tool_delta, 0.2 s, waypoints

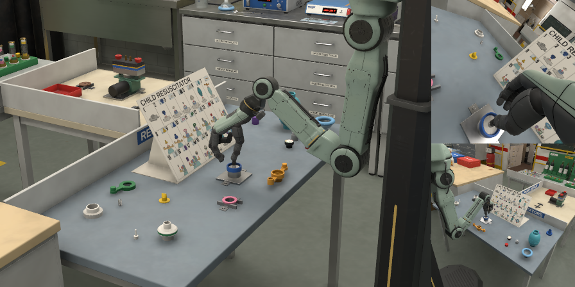R 21 915 2060, 0 100 0, -99 0 10, 21, tips 19 36 149, 31 76 150, 8 76 150, -13 48 79. Base. Camera 994, -1 39 92, 100 2 0

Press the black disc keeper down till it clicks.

R500500503500500500501t500500500i500500500m500500500r500500499
